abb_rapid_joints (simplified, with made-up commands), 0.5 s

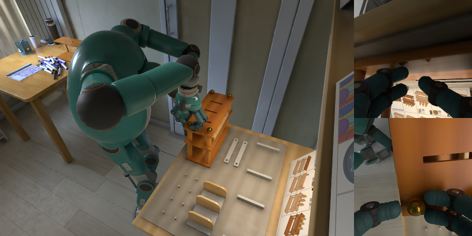R joints 116 93 -98 134 -71 78 -92, 313 -267 189, 1 2 -100, 88 -47 0, 24, tips 0 -21 129, 12 20 131, -12 19 131. L joints 74 21 -84 115 -164 61 160, 359 -185 43, 46 -64 -61, 81 59 -1, 12, tips 0 15 145, 12 -14 147, -12 -14 147. Torso joints 483. Base. Camera 323 -867 753, -6 75 -66, 100 4 -5
T_ROB_R: MoveAbsJ [116.3,93.2,-98.4,134.5,-71.4,77.9,-91.8], v10, fine, tool0;
T_ROB_R: g_MoveTo 23.5;
T_ROB_R: Set_thumb [0.0,-21.0,129.0];
T_ROB_R: Set_index [11.5,19.8,130.6];
T_ROB_R: Set_middle [-11.5,19.4,131.2];
T_ROB_L: MoveAbsJ [74.2,20.6,-84.1,114.5,-163.5,61.1,159.9], v10, fine, tool0;
T_ROB_L: g_MoveTo 11.7;
T_ROB_L: Set_thumb [0.0,15.1,145.3];
T_ROB_L: Set_index [11.5,-13.6,147.1];
T_ROB_L: Set_middle [-11.5,-13.9,146.8];
Set_torso [483.3];
Set_base [0.0,0.0,0.0];

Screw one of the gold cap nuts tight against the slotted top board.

T_ROB_R: MoveAbsJ [112.9,93.6,-94.5,134.1,-71.4,79.1,-156.2], v40, fine, tool0;
T_ROB_R: g_MoveTo 23.7;
T_ROB_R: Set_thumb [0.0,-20.2,129.1];
T_ROB_R: Set_index [11.5,20.4,130.5];
T_ROB_R: Set_middle [-11.5,19.5,131.1];
T_ROB_L: MoveAbsJ [74.1,20.3,-84.4,114.0,-163.6,61.2,159.8], v10, fine, tool0;
T_ROB_L: g_MoveTo 14.7;
T_ROB_L: Set_thumb [0.0,15.0,145.1];
T_ROB_L: Set_index [11.5,-18.6,148.8];
T_ROB_L: Set_middle [-11.5,-14.2,146.9];
Set_base [-0.1,0.1,0.0];
